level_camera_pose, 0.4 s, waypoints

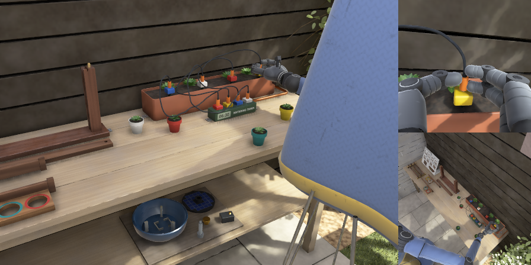R 297 533 1701, -42 -2 91, 91 -2 42, 5, tips 0 -15 157, 15 10 159, -15 14 160. Base. Camera 687, 1 47 88, 100 -2 0
R574633675458498591591498542005t500500500i500500500m500500500 B500500500

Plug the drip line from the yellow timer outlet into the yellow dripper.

R574637675458500591591498542000t500518489i500484491m500485492
